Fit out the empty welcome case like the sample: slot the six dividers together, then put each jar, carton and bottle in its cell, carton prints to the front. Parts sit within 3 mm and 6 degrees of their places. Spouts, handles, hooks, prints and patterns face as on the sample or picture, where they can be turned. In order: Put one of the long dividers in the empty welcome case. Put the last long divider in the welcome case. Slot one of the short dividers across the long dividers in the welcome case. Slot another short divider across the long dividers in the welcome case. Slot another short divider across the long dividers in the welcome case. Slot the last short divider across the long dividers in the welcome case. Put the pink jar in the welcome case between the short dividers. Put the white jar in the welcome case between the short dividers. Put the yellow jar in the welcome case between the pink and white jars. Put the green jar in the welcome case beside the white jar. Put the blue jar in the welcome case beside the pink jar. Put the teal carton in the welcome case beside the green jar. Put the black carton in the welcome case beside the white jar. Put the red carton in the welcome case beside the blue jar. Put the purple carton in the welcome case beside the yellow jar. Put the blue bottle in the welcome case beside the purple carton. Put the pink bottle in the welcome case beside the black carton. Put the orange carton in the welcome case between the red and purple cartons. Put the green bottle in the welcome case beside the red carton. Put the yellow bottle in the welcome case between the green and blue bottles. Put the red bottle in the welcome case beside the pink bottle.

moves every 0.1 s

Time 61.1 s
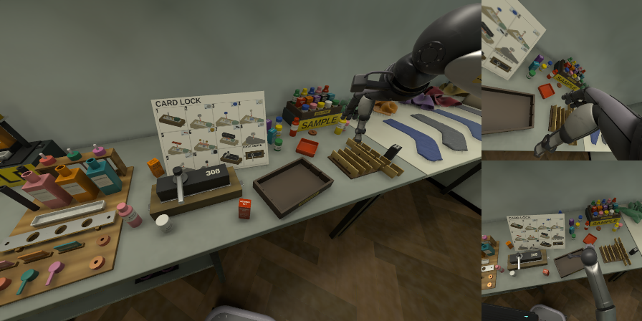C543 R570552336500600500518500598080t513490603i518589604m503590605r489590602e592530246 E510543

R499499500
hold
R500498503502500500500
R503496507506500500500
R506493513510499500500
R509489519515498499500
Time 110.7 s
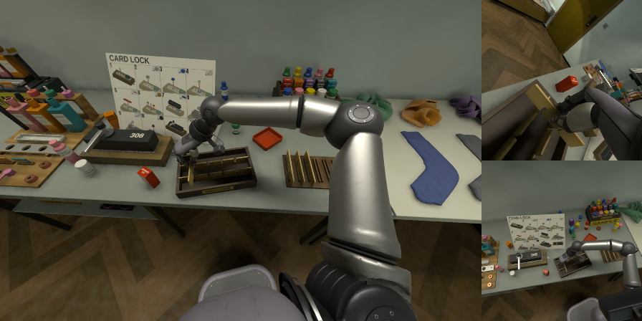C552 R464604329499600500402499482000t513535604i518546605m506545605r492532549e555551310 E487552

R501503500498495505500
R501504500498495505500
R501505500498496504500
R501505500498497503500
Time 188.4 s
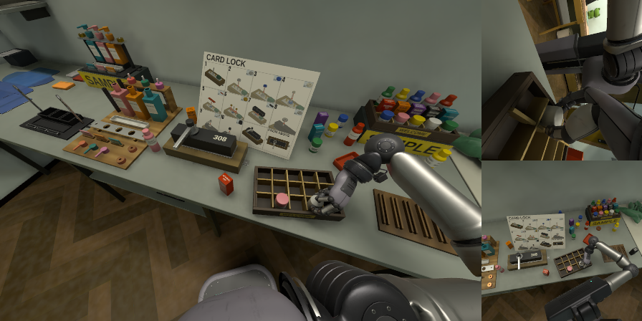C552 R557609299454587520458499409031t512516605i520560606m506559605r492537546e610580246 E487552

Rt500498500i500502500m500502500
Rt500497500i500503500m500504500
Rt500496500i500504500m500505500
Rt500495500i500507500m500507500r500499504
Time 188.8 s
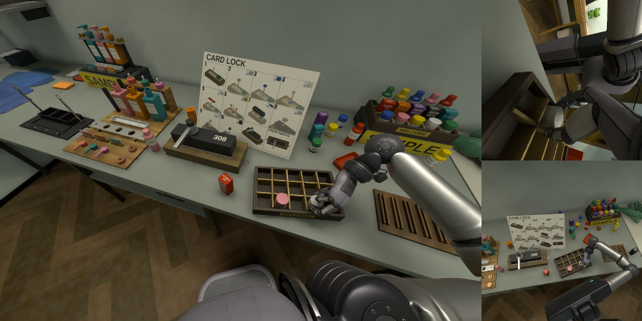C552 R557609299454587520458499409038t512512605i520564606m506564605r492537546e610580246 E487552

Rt501497500
Rm499503500r500497506
Rr500498505
R499498500r500499504
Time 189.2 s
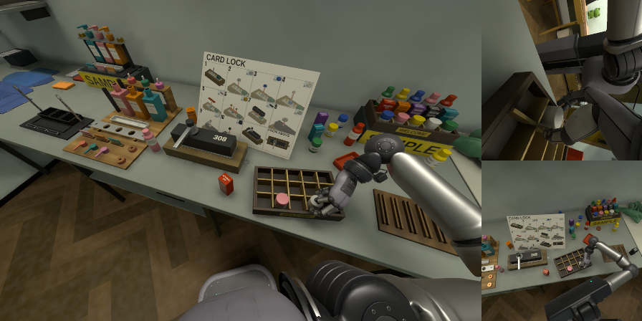C552 R557609299454587520458499409045t513510605i520568606m505568605r492534553e610580246 E487552

R499490500r500500503
R498480502
R493467512499504498500
R486458524498509495500
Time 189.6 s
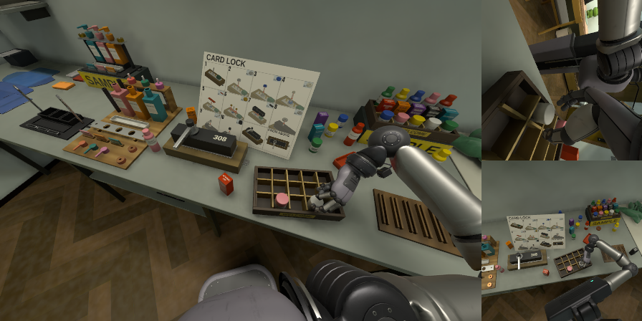C552 R556604300455587520457499410045t513510605i520568606m505568605r492534555e610580248 E487552

R477458538496514492500
R470462549495518491500
R466469556493521490500
R465475559493522490500
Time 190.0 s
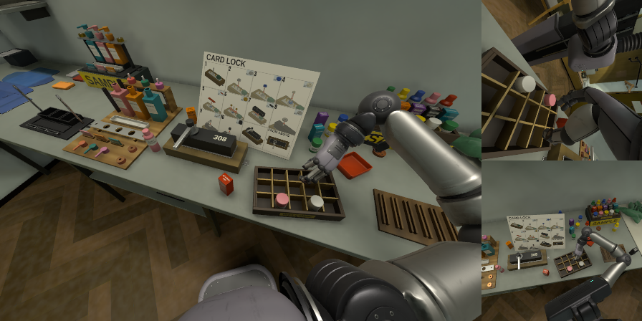C552 R548591316469592522440499420045t513510605i520568606m505568605r492534556e608573263 E487552

R467481556493522490500
R470486551493520492500
R477491539495515494500
R484494527497510496500
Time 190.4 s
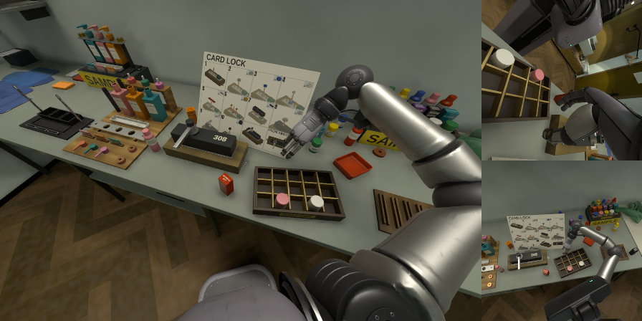C552 R540587331481596520425499433045t513510605i520568606m505568605r492534556e601565279 E487552

hold
hold
R498499502
R499499500500501500500
hold
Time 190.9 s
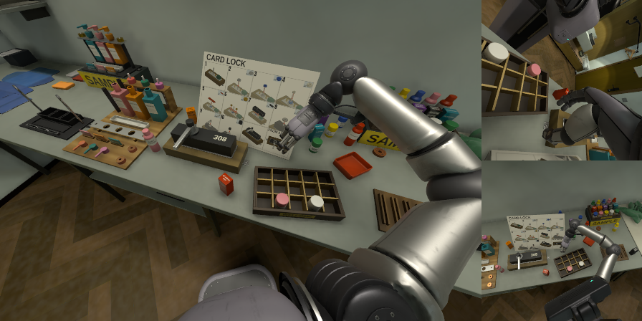C552 R539587333483597520423499436045t513510605i520568606m505568605r492534556e599564282 E487552

hold
B500499500
B500494500
B499484500
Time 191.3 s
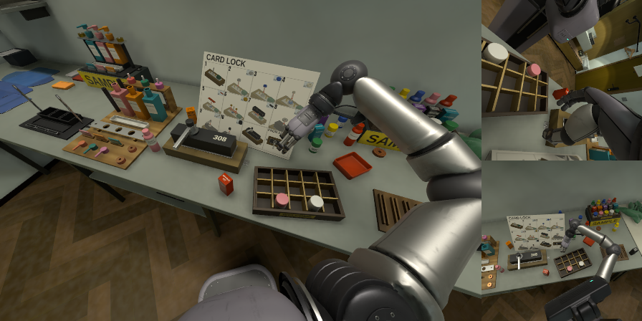C552 R539586333483597520423499436045t513510605i520568606m505568605r492534556e600564282 E487552

B499472500
R502500500 B499461500
B498452500
B498444500
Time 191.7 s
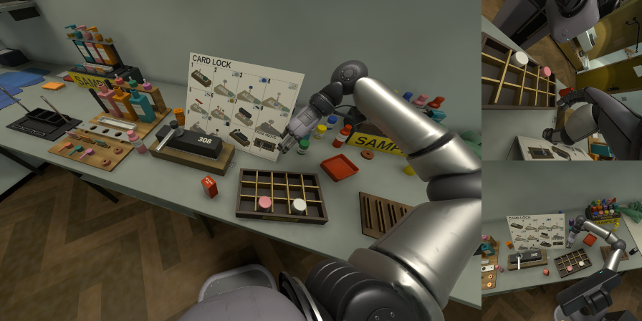C552 R539586333483597520423499436045t513510605i520568606m505568605r492534556e600564282 E487552

B498438499
B498434499
B498433500
B498434500
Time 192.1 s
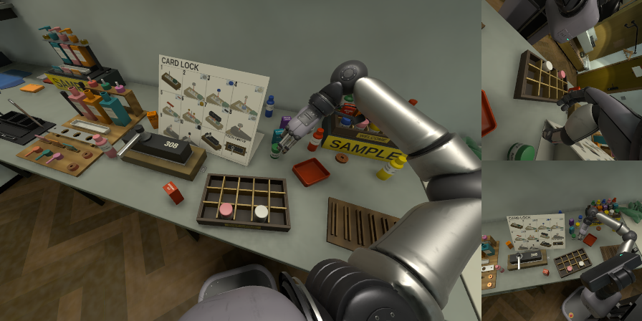C552 R539587333483597520423499436045t513510605i520568606m505568605r492534556e599564282 E487552

B498437500
B498442500
B498448500
B498456500
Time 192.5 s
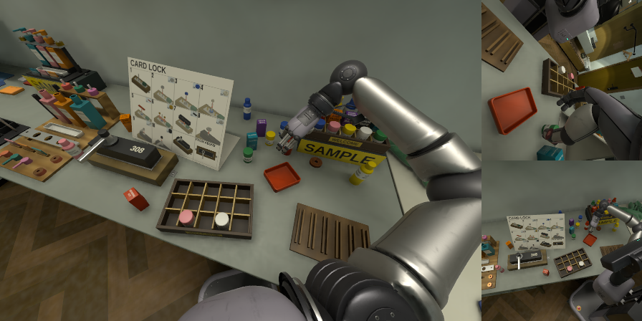C552 R538587333483597520423499436045t513510605i520568606m505568605r492534556e599564282 E487552

B499466500
B499478500
B499490500
hold
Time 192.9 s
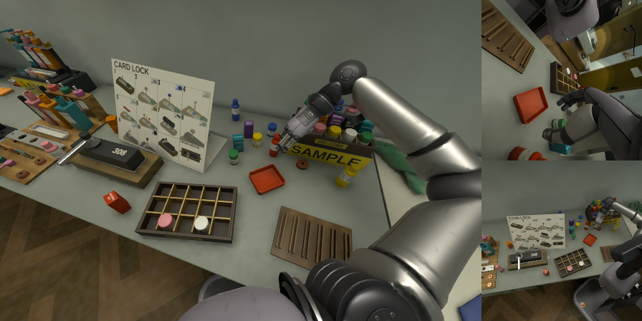C552 R538587333483597519423499436045t513510605i520568606m505568605r492534556e598564282 E487552

R498499499
hold
hold
hold
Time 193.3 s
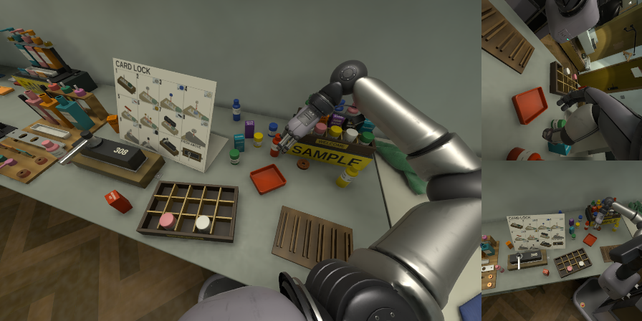C552 R539586333483597520423499436045t513510605i520568606m505568605r492534556e599564282 E487552

hold
hold
R495494506499502499500i500501500m500501500
R491489515498505498500
R483492529495510496500m500501500
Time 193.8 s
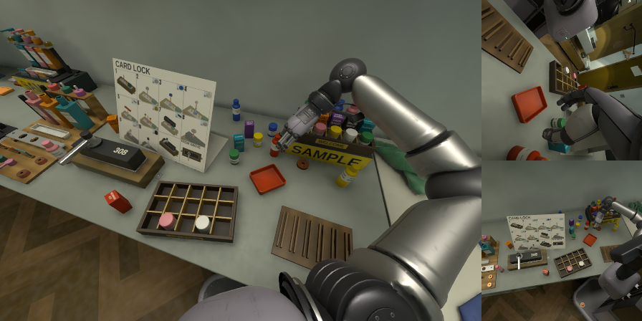C552 R538585335484597519422499437046t513510605i520569606m505568605r492534556e598563284 E487552

R476500542493515494500m500501500
R471510551491519494500
R469518555490520494500
R468523556490521494500
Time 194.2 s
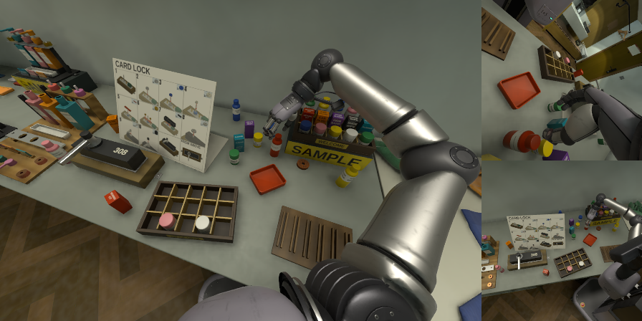C552 R531587349492599512412499452046t513510605i520569606m505569605r492534556e588558295 E487552

R469527555490521494500
R472531549491518495500
R477532540493515497500
R485528526495510498500
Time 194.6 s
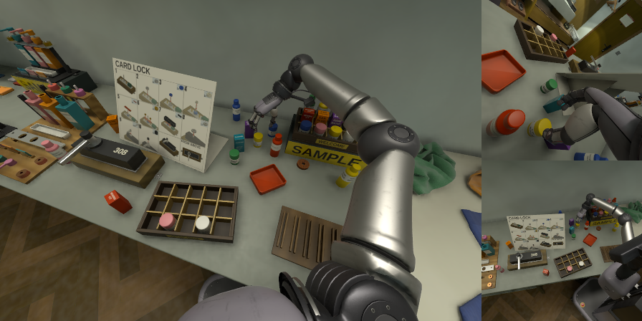C552 R522596365499600502404500470046t513510605i520569606m505569605r492534556e572559306 E487552

R492521514498506499500
R497512505
hold
hold
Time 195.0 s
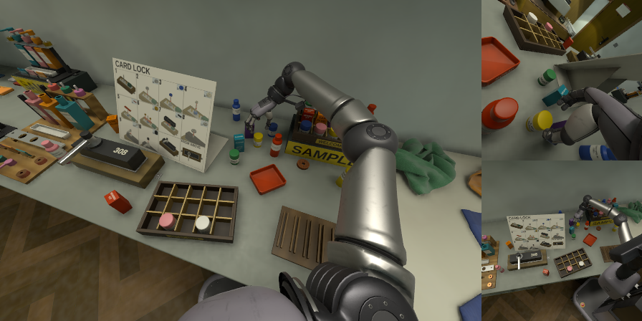C552 R520601368500600500403500475046t513510605i520569606m505569605r492534556e568561308 E487552

hold
hold
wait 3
R499499498e502504500
hold
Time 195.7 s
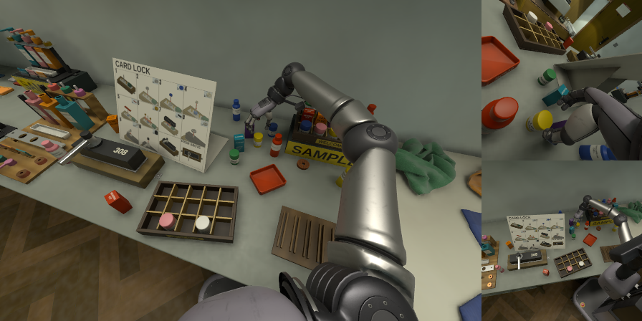C552 R520602368500600500403500475046t513510605i520569606m505569605r492534556e568561308 E487552

hold
hold
hold
hold
R500506498
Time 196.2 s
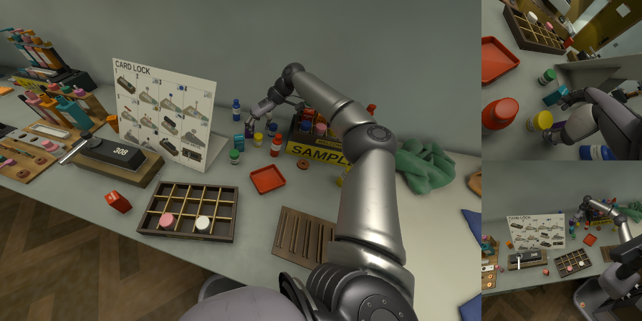C552 R520602368500600500403500476046t513510605i520569606m505569605r492534556e569562308 E487552

R500514498
R500520498
R499521498
R499518498
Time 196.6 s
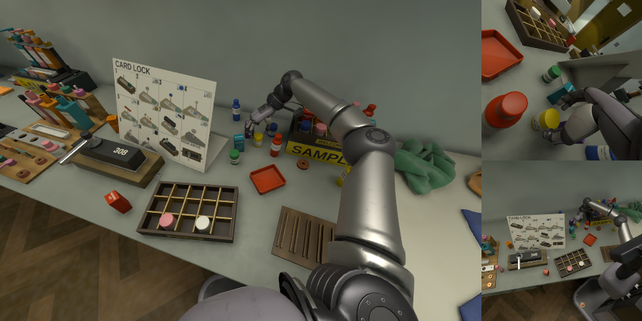C552 R520608368500600500403500475046t513510605i520569606m505569605r492534556e569564308 E487552

R499515499
hold
hold
hold
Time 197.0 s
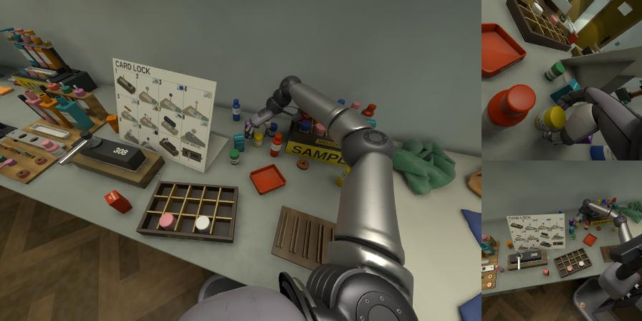C552 R520611368500600500403500476046t513510605i520569606m505569605r492534556e570565308 E487552

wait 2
Rt500505500i500495500m500495500
hold
Rt500505500i500495500m500495500
Rt500504500i500494500m500495500
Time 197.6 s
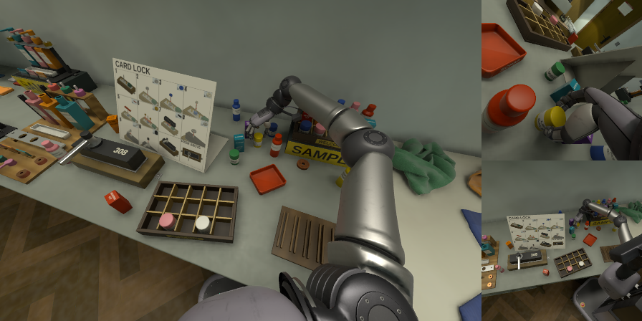C552 R520611368500600500403500475037t513514605i520564606m505564605r492534556e570565308 E487552

Rt500504500i500494500m500495500
Rt500504500i500494500m500495500
Rt500499500i500499500m500495500
Rt500507499i500496499m500497499r500500499
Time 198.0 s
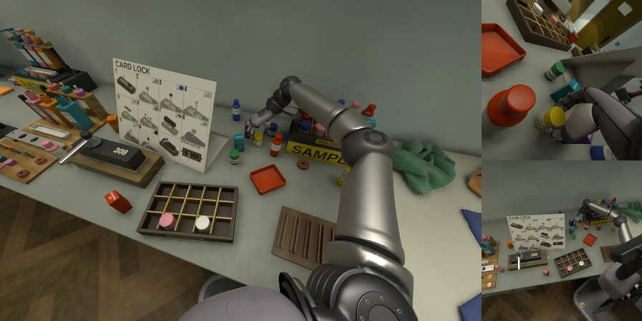C552 R520611368500600500403500475032t513515605i520560606m505559606r492534556e570565308 E487552

Rt501516497i499493498m500495498r500500497
Rt502522494i499490497m500493497
R500495499m500492497
R499487498t502521494i499488497m500490496r500500498
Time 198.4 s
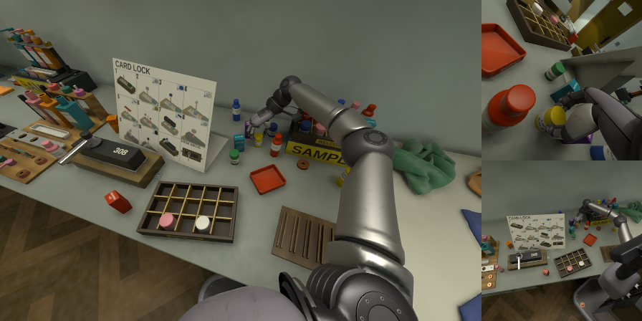C552 R520610368500600500403500475028t513518604i520559605m505560605r492534553e570565308 E487552

R499473498r500500498
R499458498i498488497r500500498
R498445496
R495436493500499500500m499490497r500500498
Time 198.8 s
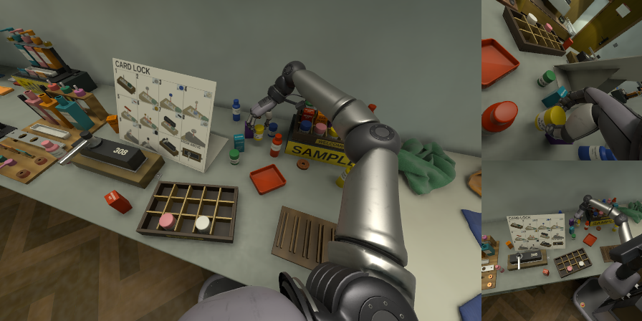C552 R520598367500600500403500475028t513518604i520559605m505559605r492534550e569561308 E487552

R488441482500497500500
R478455467500494500500e508482491
R470474453500491500500r500501498e516491490
R465489444500489500500
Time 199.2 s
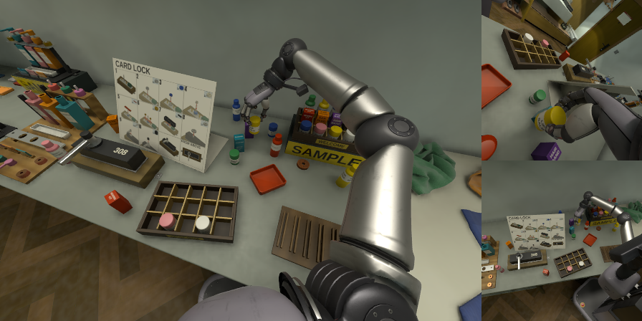C552 R514585358500600500405500469028t513518604i520559605m505559605r492535548e570554305 E487552

R462499440500489500500
R461504438500489500500
R460505438500489500500r500501499
R460506438499488500500
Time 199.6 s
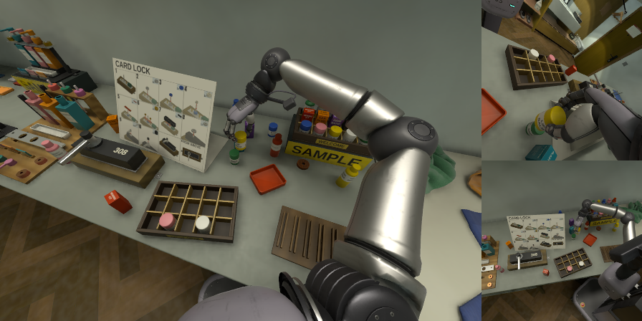C552 R503585342500600501409500459028t513518604i520559605m505559605r492535547e575553303 E487552

R460506438499488500500
R460506438499488500500e493497503
R460506438500488500500e490496504
R460506438500488500500e486496506
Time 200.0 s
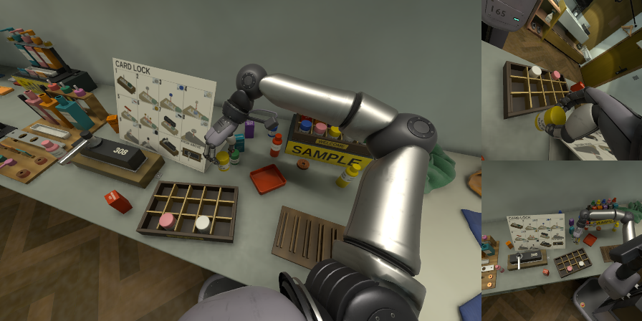C552 R489588320500600500416500447028t513518604i520559605m505559605r492536547e573552303 E487552

R460507438500489500500
R460506438500489500500
R460507438499489500500
R461507438499488500500
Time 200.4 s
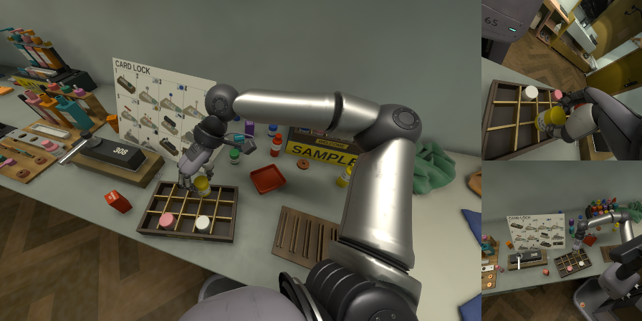C552 R478589304501600500422501438028t513518604i520559605m505559605r492536547e566549305 E487552

R464512443499489500500
R469519452500491500500
R478522465500493501500
R487521479
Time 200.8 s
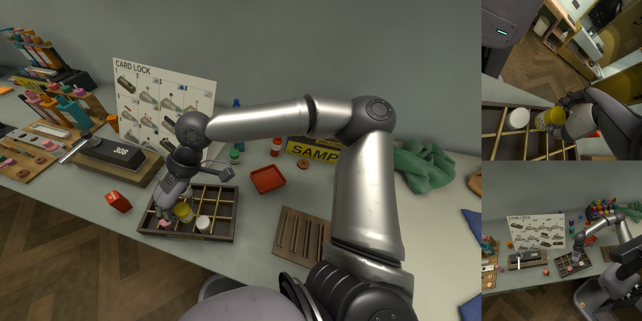C552 R468595287501600500429501429028t513518604i520559605m505559605r492536547e556546308 E487552

R494515490
R498509496t501520494
R499504498500500500500
hold
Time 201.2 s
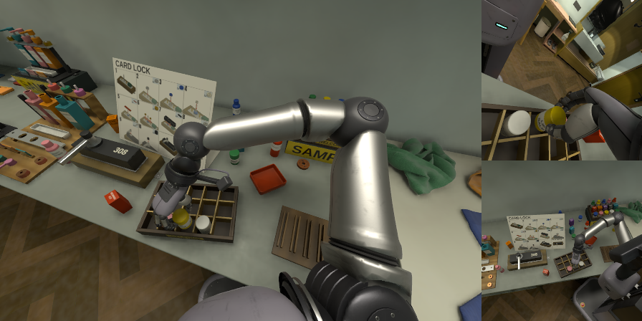C552 R467598285500600500430500429028t513518604i520559605m505559605r492536547e554547309 E487552

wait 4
R500500500
hold
hold
R500507500499498501500e500510504
R500515500499496501500
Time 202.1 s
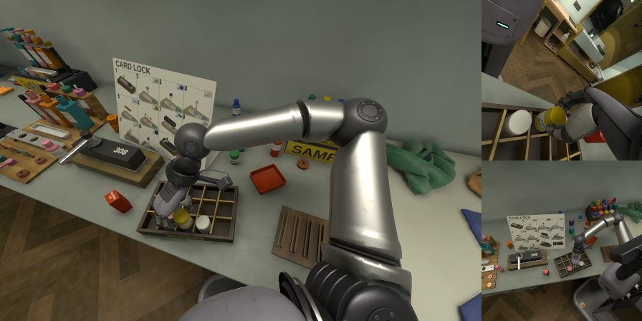C552 R467599285500600499431499428028t513518604i520559605m505559605r492536547e554548309 E487552

R500522500
R500525500
R499521499
R499515499
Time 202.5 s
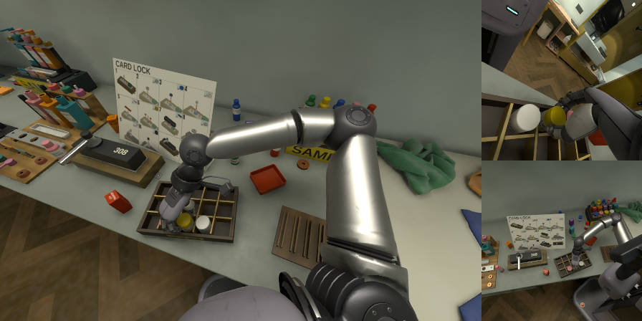C552 R467607286499600499432499426028t513518604i520559605m505559605r492536547e554552311 E487552

R499510499
hold
R499503500
hold
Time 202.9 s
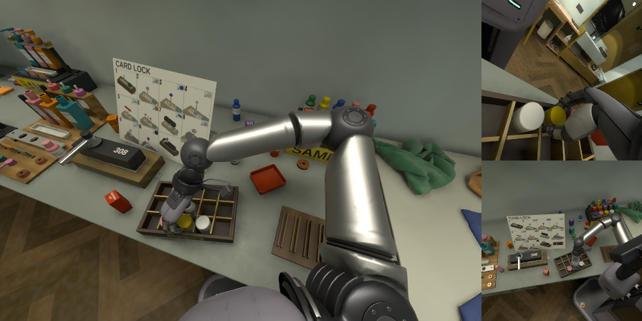C552 R467609285499600499432499426028t513518604i520559605m505559605r492536547e553553311 E487552

R500501500
hold
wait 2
Rt500515496i499491498m501493497
Rt500505499i500497499m500497499
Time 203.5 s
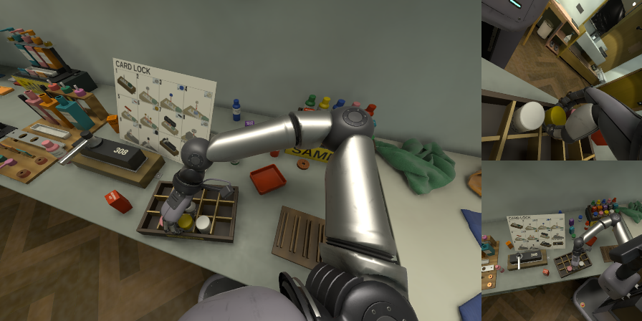C552 R467609286499600499432499426029t512518604i520559605m505559605r492536547e554553311 E487552

Rt500499500i500501500m500501500
Rt500498500i500502500m499502500
Rt500497500i500503500m500503500
Rt500496500i500504500m500504500
Rt501494500i500508500m500507500r500499504
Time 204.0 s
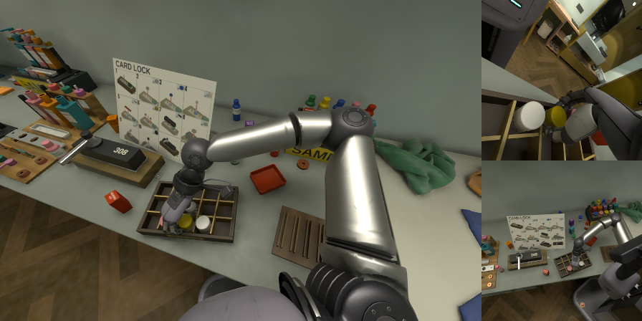C552 R467609286499600499432499426036t512514604i520562605m505563605r492536547e554553311 E487552

Rr500498505
Rt500497500r500498506
Rm501502500r500499505
R499498499
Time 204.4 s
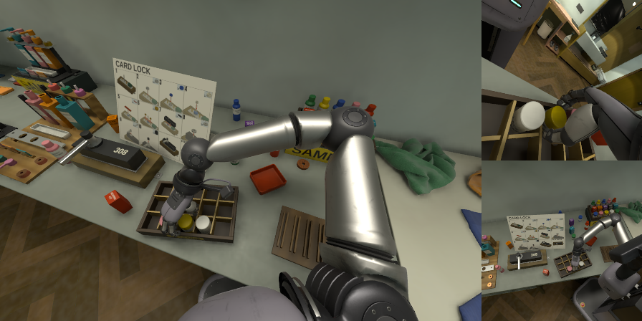C552 R467609286499600499432499426047t513509604i520569605m505569605r492533554e554553311 E487552

R499491499r500500502
R500482501
R505472510
R511466521500499500500
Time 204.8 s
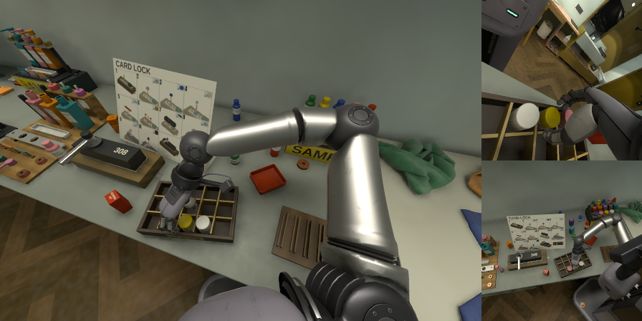C552 R468603287499600499432499426047t512509604i520569605m506569605r492534555e554552310 E487552

R519468536
R524474548500498500500e521505496
R528483556e519511498
R530489560500498499500
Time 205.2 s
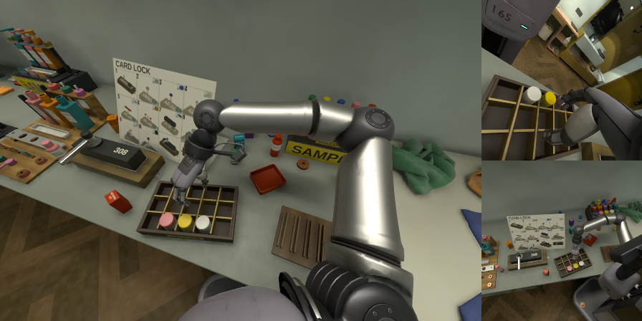C552 R475596302499600499434498425047t512509604i520569605m506569605r492534555e560552309 E487552

R532494562500498499500
R532498562501498499500
R532500562501498499500
R531502562501498499500
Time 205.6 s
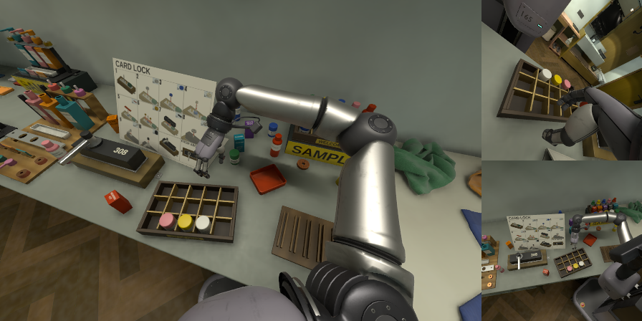C552 R485595322500600499435499424047t512509604i520569605m506569605r492534555e564555309 E487552

R531504562501498499500
R531506560501498500500
R528510554501498500500
R523514545e487514507
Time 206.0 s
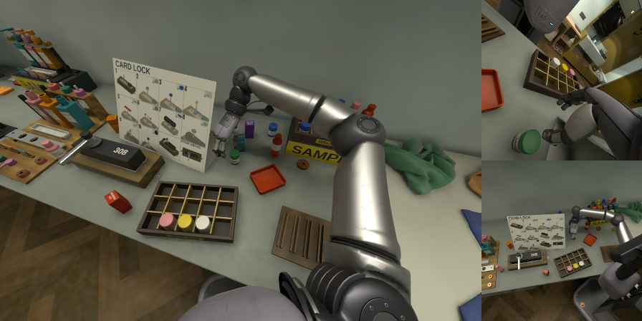C552 R495597340499600500437499422047t512509604i520569605m506569605r492534555e561558310 E487552

R515515530e489511506
R508514516501499499500e494511504
R503509506e497505502
hold
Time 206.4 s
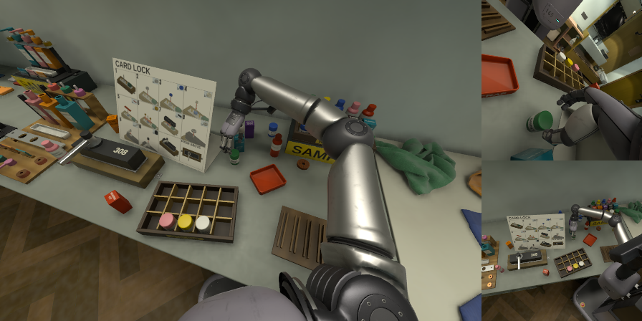C552 R498602346500600500438500422047t512509604i520569605m506569605r492534555e559561311 E487552

hold
R499500499500500500500
hold
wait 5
R499506498
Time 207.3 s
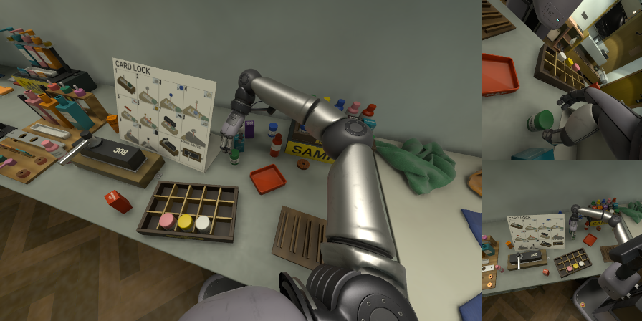C552 R498602346500600500438500422047t512509604i520569605m506569605r492534555e558561312 E487552

R499514498
R499520498
R499521498
R499519498
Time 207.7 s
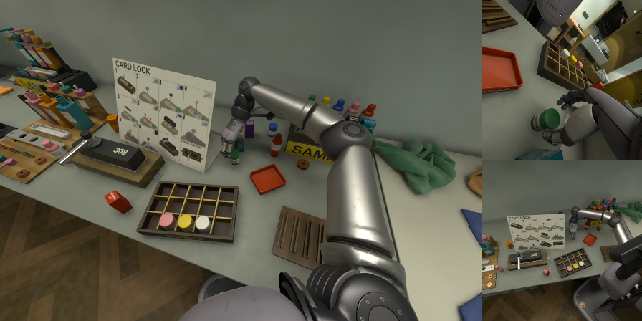C552 R498608346500600500438500422047t512509604i520569605m506569605r492534555e559563312 E487552

R499515499
R499509499
hold
hold
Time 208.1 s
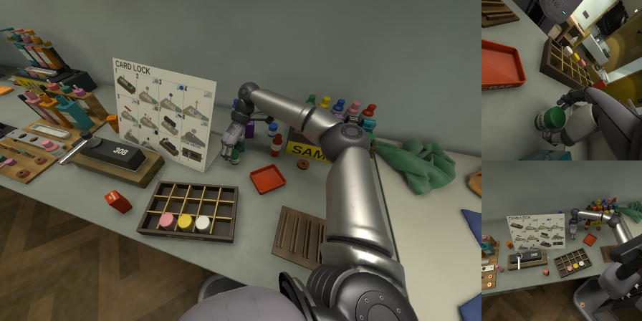C552 R498611346500600500438500422047t512509604i520569605m506569605r492534555e559565312 E487552

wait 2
Rt500506500i500495500m500495500
hold
Ri500495500m500495500
Rt500504500i500495500m500495500
